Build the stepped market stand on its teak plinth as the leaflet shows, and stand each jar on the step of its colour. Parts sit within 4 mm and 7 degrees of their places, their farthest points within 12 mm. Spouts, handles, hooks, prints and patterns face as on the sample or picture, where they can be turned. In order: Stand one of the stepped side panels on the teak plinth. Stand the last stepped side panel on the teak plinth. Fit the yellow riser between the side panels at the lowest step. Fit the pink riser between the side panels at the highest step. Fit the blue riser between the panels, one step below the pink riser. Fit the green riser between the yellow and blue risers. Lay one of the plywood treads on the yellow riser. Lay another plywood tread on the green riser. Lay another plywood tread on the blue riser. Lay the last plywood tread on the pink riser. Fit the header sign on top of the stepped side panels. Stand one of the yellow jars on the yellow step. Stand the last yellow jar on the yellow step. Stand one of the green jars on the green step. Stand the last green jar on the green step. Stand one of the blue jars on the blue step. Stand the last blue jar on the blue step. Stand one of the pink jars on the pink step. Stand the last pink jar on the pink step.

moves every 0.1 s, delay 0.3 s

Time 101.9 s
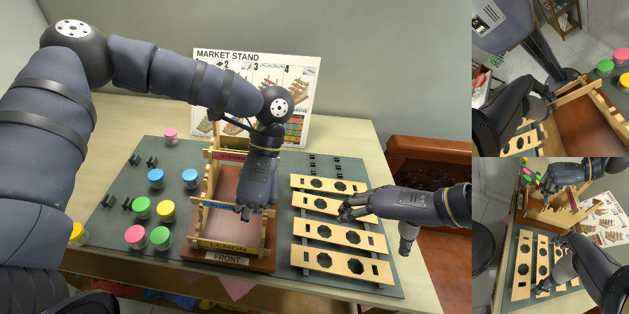C547 R569609308500600500420500560096t515488623i521606624m504606625r487607622l472604602e637555232 L505608322488599509515493599000t515461624i524447625m507446625r490458556l478458551e444535340 E522546

L505481524495498502500
L504487528495498501500
L503493526
L501498520499500500500t503487495m499506497r500499500e507499500
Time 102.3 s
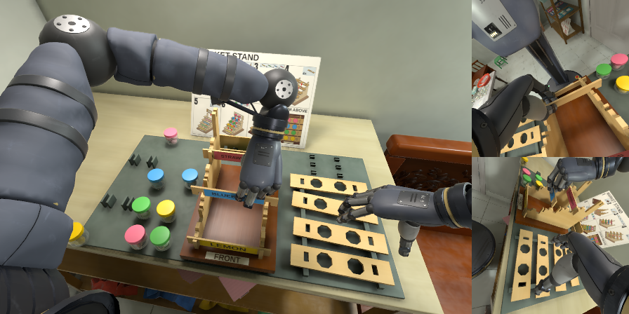C547 R568609308500600500420500560096t515488623i521606624m504606625r487607622l472604602e637555232 L506599329485599502512500599000t515461624i524447625m507446625r490458556l478458551e446534340 E522546

L500503511
L500506504
L500506500
hold
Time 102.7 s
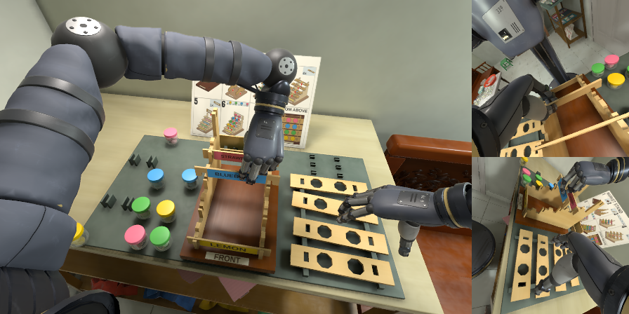C547 R568609307500600500420500560096t515488623i521606624m504606625r487607622l472604602e637555232 L507598338485599498511503599000t516461624i524447625m506446625r490457556l478458551e449535340 E522546

hold
hold
L500502500499501501500
L501505500
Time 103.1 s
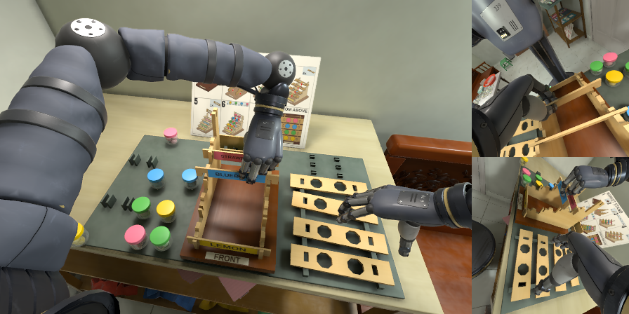C547 R569609308500600500420500560096t515488623i521606624m504606625r487607622l472604602e637555232 L507599338485599499511503599000t516461624i524447625m506446625r490457556l478458551e449535340 E522546

L501507500499501501500
L500508500
L499507500
L499506500
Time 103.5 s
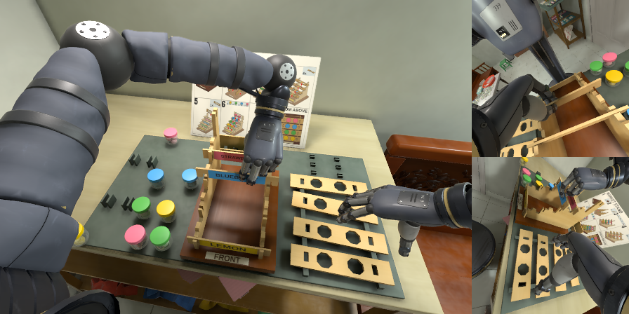C547 R568609307500600500420500560096t515488623i521606624m504606625r487607622l472604602e637555232 L507601338484599497512505599000t516461624i524447625m506446625r490457556l478458551e450536341 E522546

hold
L500502500
hold
hold
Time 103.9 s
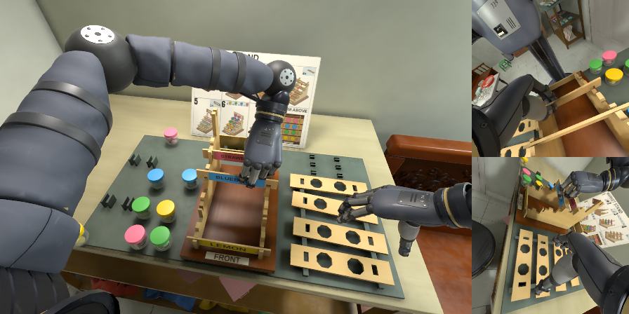C547 R568609308500600500420500560096t515488623i521606624m504606625r487607622l472604602e637555232 L507603338484599497513505599000t516461624i524447625m506446625r490457556l478458551e451538341 E522546

L500502500500500499500
L499504500500500498500
L499505500
L500505500
L500505500
L500506500
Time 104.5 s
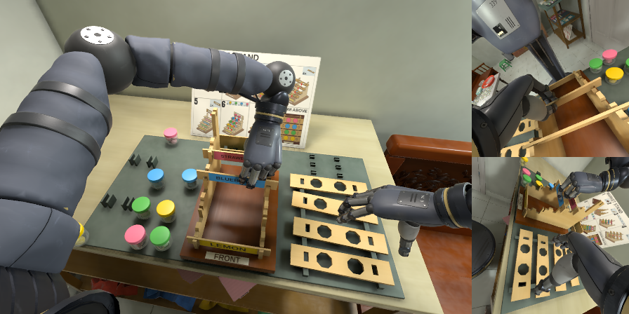C547 R568609308500600500420500560096t515488623i521606624m504606625r487607622l472604602e637555232 L507604338486599497513504599000t516461624i524447625m506446625r490457556l478458551e450538341 E522546

L499507500
L499506500
L499507500
L500508500
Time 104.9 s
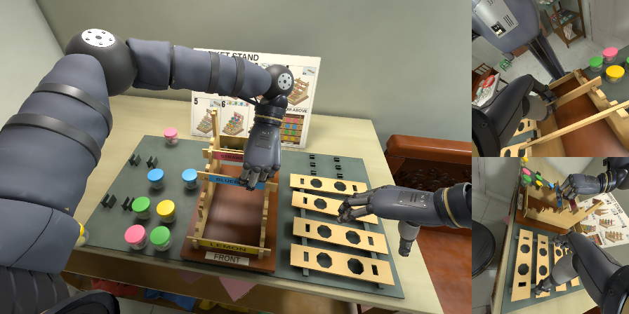C547 R568609308500600500420500560096t515488623i521606624m504606625r487607622l472604602e637555232 L507606338485599497513504599000t516461624i524447625m506446625r490457556l478458551e450539341 E522546

L500507500
L499505500
L499504500
hold
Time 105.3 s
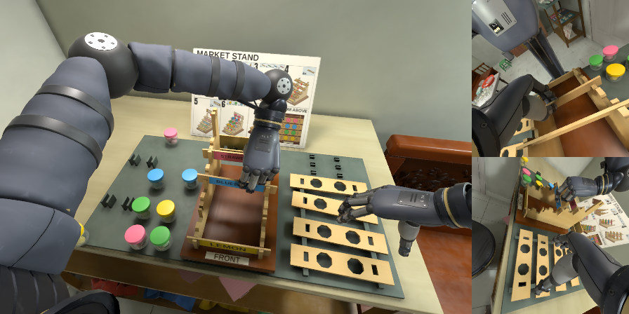C547 R569609308500600500420500560096t515488623i521606624m504606625r487607622l472604602e637555232 L507608338485599497513504599000t516460624i524447625m506446625r490457556l478458551e450540341 E522546

Lt501487496i498507498m500505498
hold
Lt501490497i499505498m500504498
L500500500t500497499i500502499m500502499
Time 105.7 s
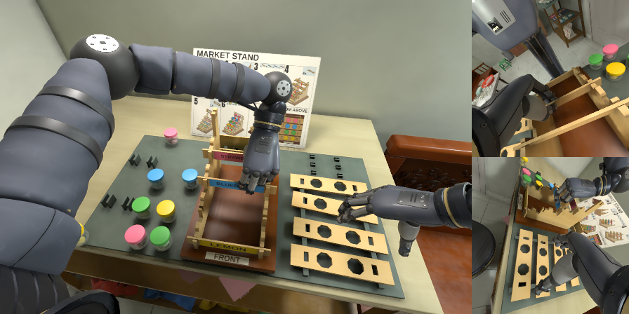C547 R569609308500600500420500560096t515488623i521606624m504606625r487607622l472604602e637555232 L507609338486599497513504599000t516461624i524447626m506446624r490457556l478458551e450541341 E522546

L500499500t500501500i500499500m500499500
Lt500502500i500498500m499498500
Lt500503500i500497500m500497500
Lt500504500i500496500m500496500
Li500496500
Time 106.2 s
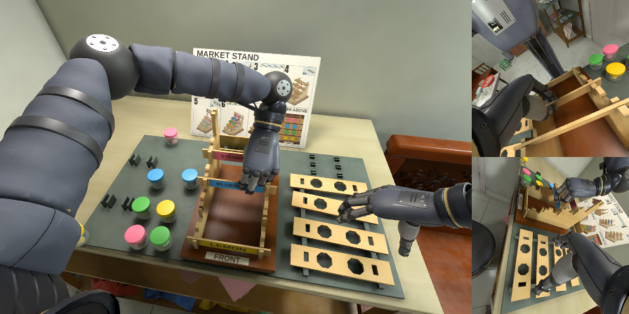C547 R568609307500600500420500560096t515488623i521606624m504606625r487607622l472604602e637555232 L507609338486599497513504599003t516463624i524445626m506445625r490457556l478458551e450541341 E522546

Li500496500m500497500r500500503l500501504
Lr500501504l500501503
L500494500t500501500r500502507l501502506
L500487500r500501504l501501504
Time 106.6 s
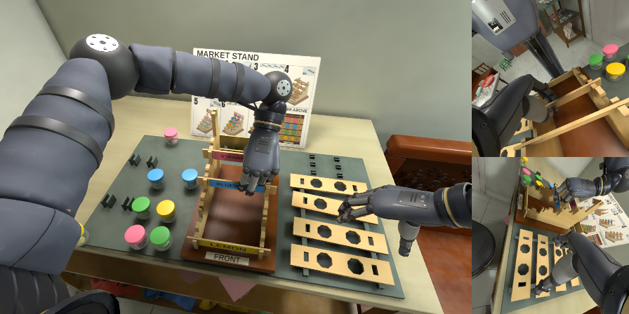C547 R569609308500600500420500560096t515488623i521606624m504606625r487607622l472604602e637555232 L507609338486599497513504599011t515466624i524441626m506441625r490457557l478459552e450541341 E522546

L500478501r500500503l500500503
L500470502500500499500r500500502l500500502
L501467510501500497500
L502469522502501496500
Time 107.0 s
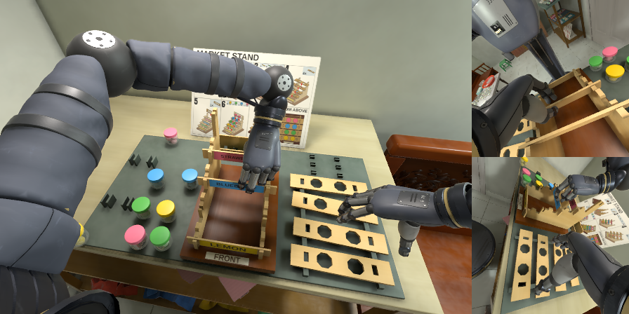C547 R569609308500600500420500560096t515488623i521606624m504606625r487607622l472604602e637555232 L507604338486599497513504599012t515467624i524439626m506440625r490459563l478460558e450538341 E522546

L503474535504501494500r500501501l501500501
L504480544505501492500
L502485548505502490500r500501501
L499490549505502490500
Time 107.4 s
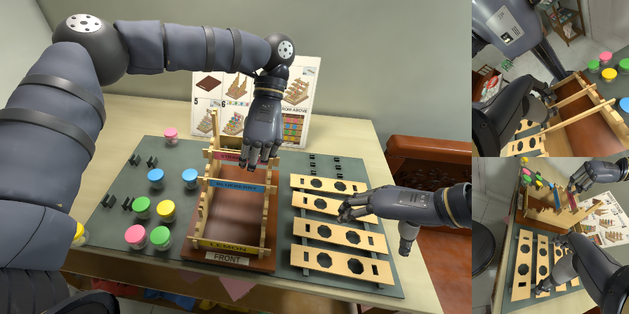C547 R569609308500600500420500560096t515488623i521606624m504606625r487607622l472604602e637555232 L509589350494600502514499599013t515467624i524439626m506440625r490459565l479461559e449533340 E522546

L496495550506502490500r500500501e510501500
L493499550506502489500
L489505548506502489500
L484513545506502490500
